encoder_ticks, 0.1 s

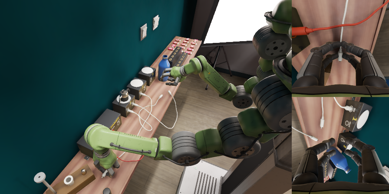R joints -13 -26 38 116 126 106 144, 505 -192 148, 67 -20 -71, 74 23 63, 25, tips 18 -21 147, 18 20 147, -18 21 147, -18 -21 147. L joints 22 19 29 57 131 132 104, 556 385 22, 0 0 -100, -100 10 0, 0, tips 19 7 143, 18 -6 143, -18 -11 144, -18 11 145. Torso joints 739. Base. Camera 276 621 766, 30 -67 -68, -91 -42 2
1906,1753,2484,3366,3484,3255,3683,25,18,-21,147,18,20,147,-18,21,147,-18,-21,147,2293,2266,2381,2691,3544,3555,3235,0,19,7,143,18,-6,143,-18,-11,144,-18,11,145,739,0,0,2048

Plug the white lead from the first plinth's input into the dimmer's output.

1905,1750,2484,3370,3484,3255,3683,25,18,-21,147,18,20,147,-18,20,147,-18,-20,147,2309,2139,2491,2769,3460,3672,3175,0,19,-13,132,18,22,125,-18,22,125,-18,-24,124,739,0,0,2048
